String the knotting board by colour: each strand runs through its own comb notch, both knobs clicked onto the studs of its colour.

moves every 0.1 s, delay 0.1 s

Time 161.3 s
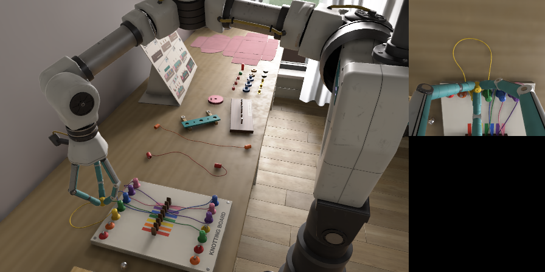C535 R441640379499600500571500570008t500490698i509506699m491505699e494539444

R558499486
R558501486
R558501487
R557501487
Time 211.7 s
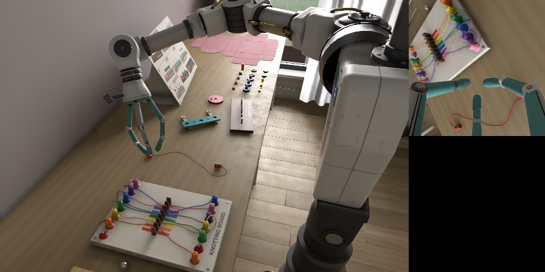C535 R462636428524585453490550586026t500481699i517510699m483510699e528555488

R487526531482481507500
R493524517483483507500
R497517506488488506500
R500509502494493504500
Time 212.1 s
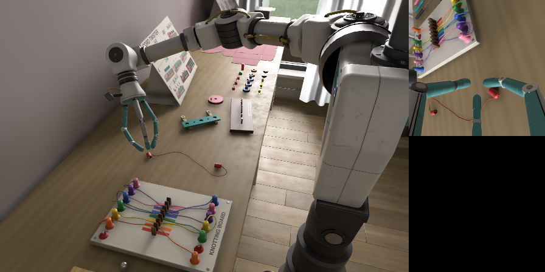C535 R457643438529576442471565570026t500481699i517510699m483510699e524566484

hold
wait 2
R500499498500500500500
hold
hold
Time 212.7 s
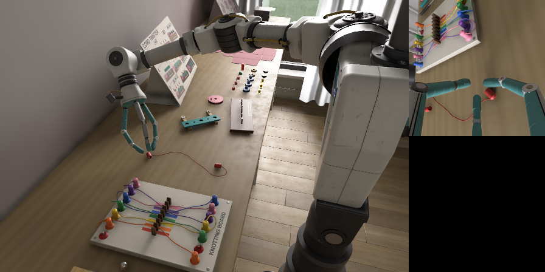C535 R457645438530575440466567567026t500481699i517510699m483510699e523568482

R500506505e496502496
R500514510
R500518512
R500517508
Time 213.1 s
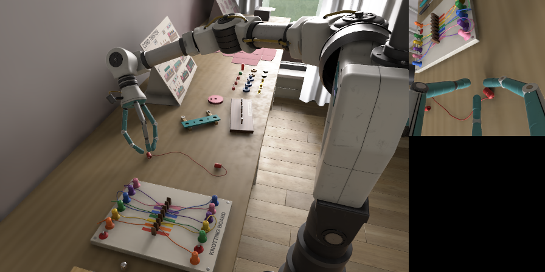C535 R457647439530574440467567566026t500481699i517510699m483510699e523569481

R500513504
R501509501t500503500i498499500m502499500
R500505500t500505500i496498500m504497500
R501503499t500505500i496498500m504497500
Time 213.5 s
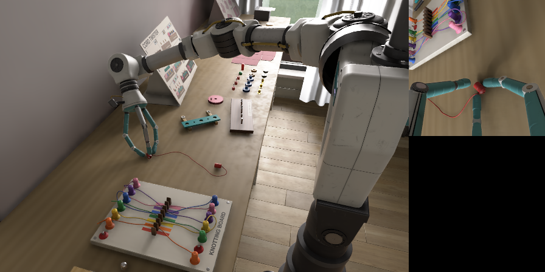C535 R457652442530574440467567566025t500481699i516509699m484509699e522571480

R501502499t500505500i496498500m504498500
Rt500501500i499499500m502499500
R501501499t500505498i493497498m507497498
R501501498502500500500t500507498i490496497m510496497
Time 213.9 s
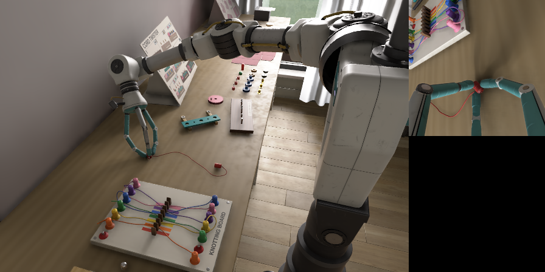C535 R457653442530574440466567566014t500487699i513506699m488506699e521572480

R502498496508500503500i491496497
R503495493514500507500
R505493491520500510500m509497497
R506493490522500511500
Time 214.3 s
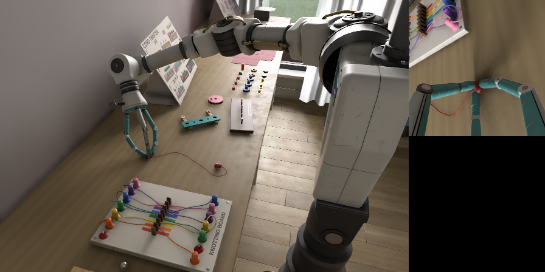C535 R457653442528579445465562571011t500489699i511505699m489504699e523569482

R506493489523500512500
R506494489523500512500
R506494488524500512500
R506495487524500511500
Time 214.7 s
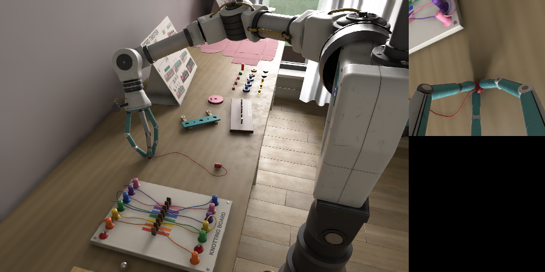C535 R458652440517593466459538583010t500490699i512505699m489505699e528559487

R506496487523500511500e496468498
R506498487523500511500e491471494
R506499487523500512500t500505498i491496497
R506500486523500512500
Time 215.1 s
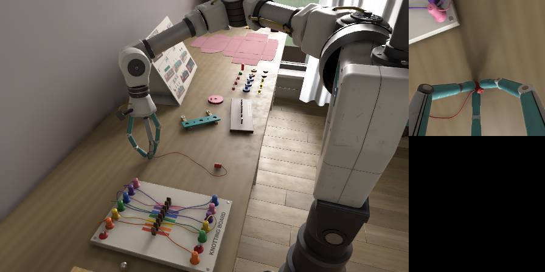C535 R459651439504600491456510589010t500491699i512505699m489505699e528549487

R506501487523500511500
R506503487524500511500
R506504487524500511500
R505504487523500510500t500503499
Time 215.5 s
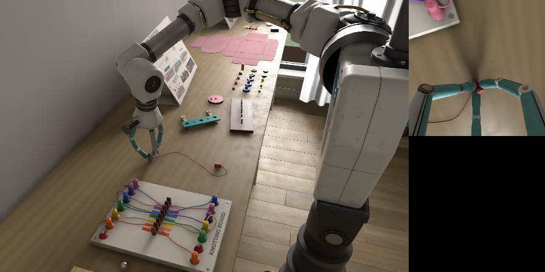C535 R460652437491598517456481588009t500492698i512505699m490505699e521541482

R504504491516500508500t500499500i494498498m505498498
R502502494t500494501i500501500m499502500
Rt500490502i504504501m495504501
R501500499i505503501m495504501
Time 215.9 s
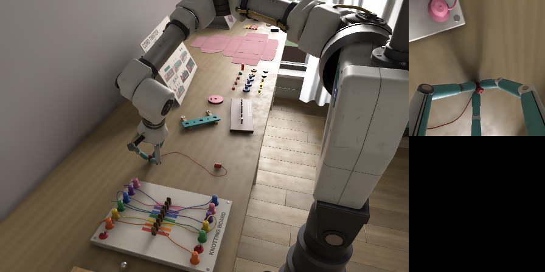C535 R460652435482592536459460582011t500490698i512506699m488505699e513538473

Rt500495501i504503501
Ri501501500m499501500
Rt500495501
R501500499499500499500t500494501
R500498501494500496500
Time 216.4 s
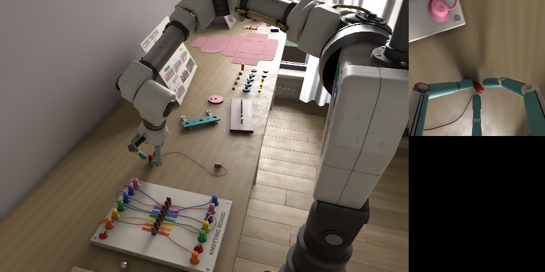C535 R460652435481591536460459582022t500485699i516509700m484509700e513538473

R499497504487500492500t500494501
R497496507481500490500t500494501
R497496508478500489500t500495501
R496495508477500490500
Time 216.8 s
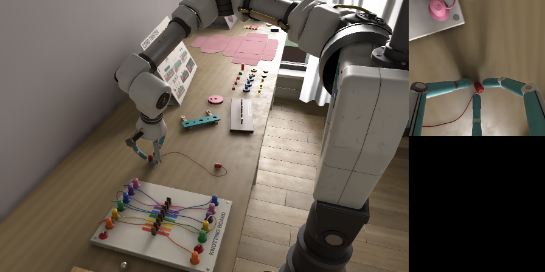C535 R460652435487596527457471585025t500480699i516509700m484509700e517540478

R496495507478500490500t500502500
R496495505484500493500t500504500
hold
R499498500496500499500
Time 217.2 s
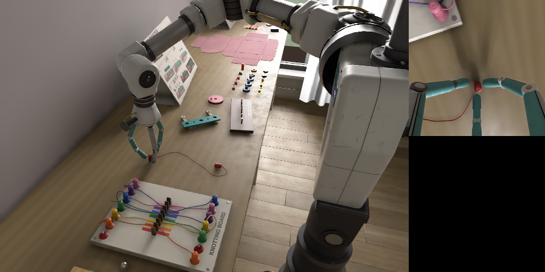C535 R460652437499600504455496589025t500480700i516509700m484509700e525545485

hold
hold
hold
Rt500501500i499499500m501500500
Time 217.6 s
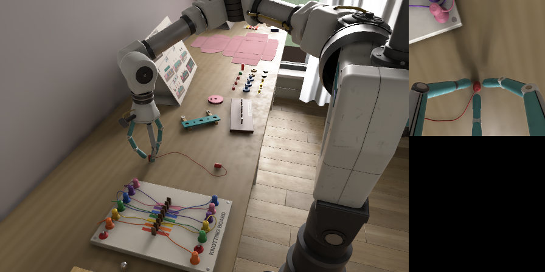C535 R459651437500600500455500589024t500481700i516509700m484509700e526546486

Rt500506498i494496498m506497498
R501498498t500503500i498499500m502499500
Rt500505500i496498500m503498500
Rm502498501
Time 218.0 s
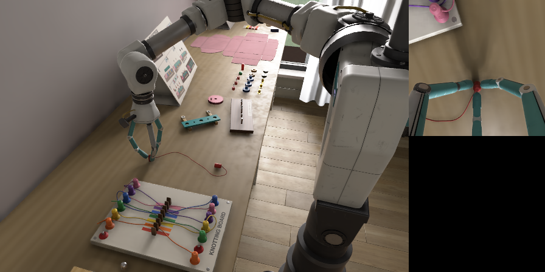C535 R459651437500600500455500589017t500485699i512507699m487508699e526546486

Rt500504500i496498500m504498500
Rt500503499i497498499m503498499
Rt500510497i489493496m511494496
Rt500516494i481489492m519489492
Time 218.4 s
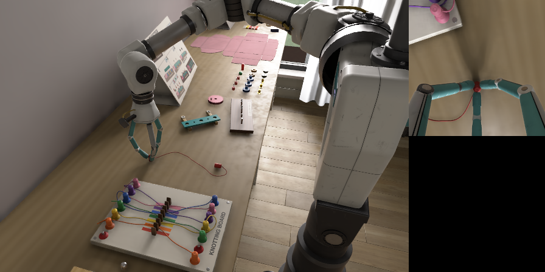C535 R459651437500600500455500589011t500489699i510506699m489506699e526546486

Rt500517494i479488491m520488491
Rm520488491
R500498499
R501496499500501500500
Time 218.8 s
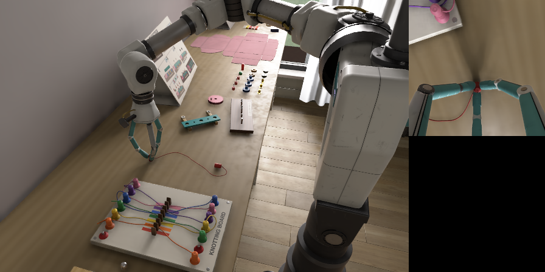C535 R459651437500600500455500589008t500491699i509506699m490506699e526546486

R501491499500507500500
R503485499500514500500e504491502
R507475498500519500500
R513464497500522500500
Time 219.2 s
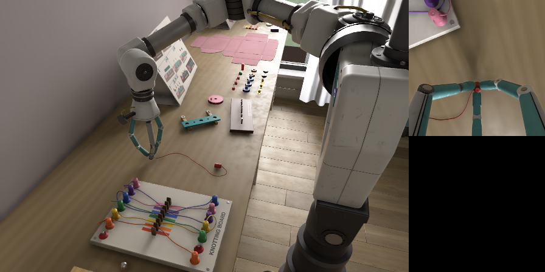C535 R460648437500600500463500593008t500491699i509506699m490506699e526545486

R525452495500523500500
R537444493500523500500
R546440491500523500500e538468516
R551438490500522500500e541469515
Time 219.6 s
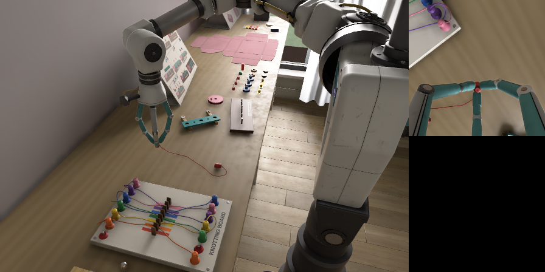C535 R468634435499600500487500599008t500491699i509506699m490506699e532537489

R553438490500522499500
R553438490500523499500
R553439490500523499500
R553439490500523499500
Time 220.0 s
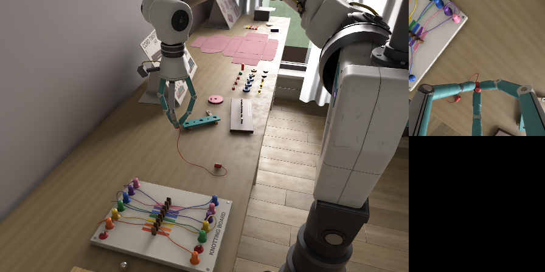C535 R484614433499600500512500599008t500491699i509506699m490506699e545528494

R553439490500523499500e543479507
R553438490500523499500e543479505
R550436490500522499500e541480503
R546435491500522499500e538482501
